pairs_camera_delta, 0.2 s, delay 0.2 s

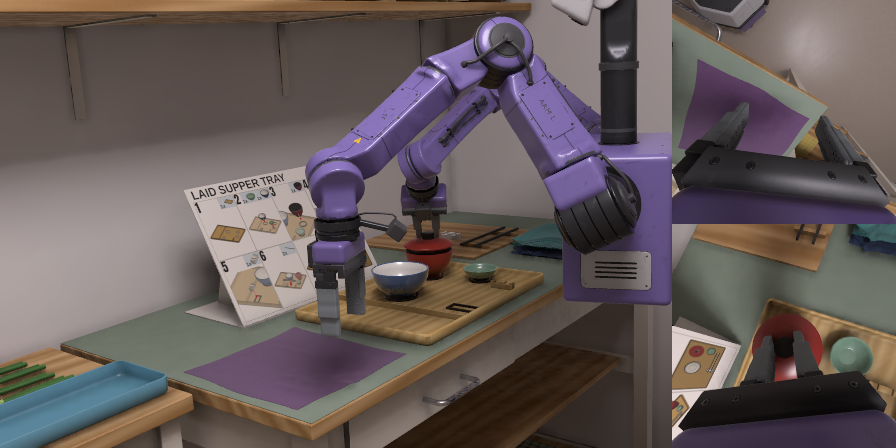R 204 14 1824, 16 68 72, 98 -3 -19, 28. L 12 140 1233, 7 98 20, -37 21 -91, 94. Base. Camera 1304, -7 -98 -20

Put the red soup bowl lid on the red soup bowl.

R: position x=+1 y=+12 z=+3 grip=+14 | L: position x=+0 y=+0 z=+0 | base forward=+0 left=+0 turn_left=+0.0
